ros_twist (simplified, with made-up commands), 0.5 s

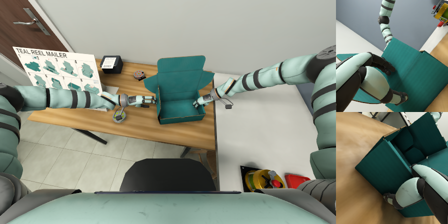R 476 -180 16, 8 8 -99, -8 99 8, 3, tips 12 32 102, 18 47 104, 4 48 104. L 446 87 95, 20 -69 -70, 4 71 -70, 51, tips 13 -8 104, 18 -70 106, 3 -71 105. Base. Head 0 53. Camera 122 2 579, 50 0 -87, 0 -100 0

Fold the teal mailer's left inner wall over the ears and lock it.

right_twist: {linear: {x: 0.000, y: -0.001, z: 0.000}, angular: {x: 0.00, y: 0.00, z: 0.00}}
right_gripper: {position: 0.000}
right_thumb: {thumb_x: 0.000, thumb_y: 0.000, thumb_z: 0.000}
right_index: {index_x: 0.000, index_y: 0.000, index_z: 0.000}
right_middle: {middle_x: 0.000, middle_y: 0.000, middle_z: 0.000}
left_twist: {linear: {x: 0.008, y: -0.085, z: -0.055}, angular: {x: 0.21, y: 0.02, z: 0.03}}
left_gripper: {position: 0.052}
left_thumb: {thumb_x: 0.000, thumb_y: 0.000, thumb_z: 0.000}
left_index: {index_x: 0.000, index_y: 0.000, index_z: 0.000}
left_middle: {middle_x: 0.000, middle_y: 0.000, middle_z: 0.000}
cmd_vel: {linear: {x: 0.000, y: 0.000}, angular: {z: 0.000}}
head: {pan: 0.00, tilt: 0.00}
